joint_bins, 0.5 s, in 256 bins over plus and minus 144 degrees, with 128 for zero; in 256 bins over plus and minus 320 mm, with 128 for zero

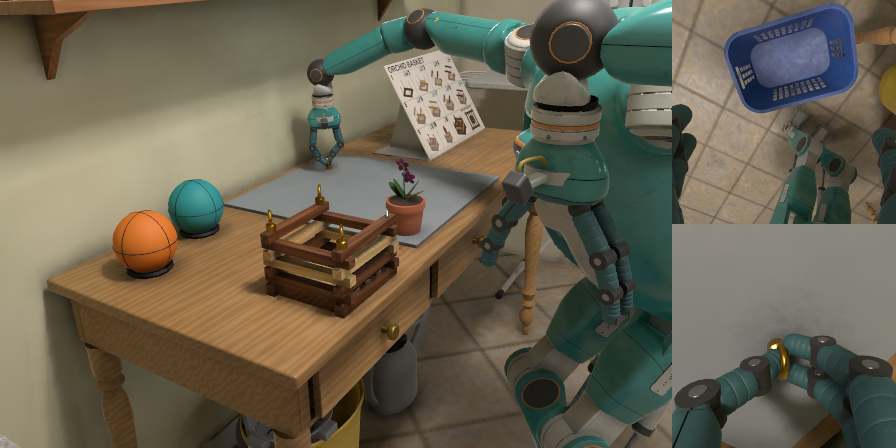R joints 102 88 -114 52 126 -66 -24, 484 -652 43, -2 -1 -100, 100 1 -2, 0, tips 0 -6 144, 12 8 146, -12 6 145. L joints 121 128 -86 131 -71 92 -27, 310 424 219, 0 0 -100, 56 -83 0, 126, tips 0 75 145, 12 -74 147, -12 -74 147. Torso joints 397. Base. Camera 551 946 514, -5 -92 -39, -100 7 -5

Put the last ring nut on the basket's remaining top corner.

136 134 128 139 120 125 126 0 128 128 129 128 128 128 128 128 128 128 128 128 128 128 128 128 255 128 128 128 128 128 128 128 128 128 128 128 128 128
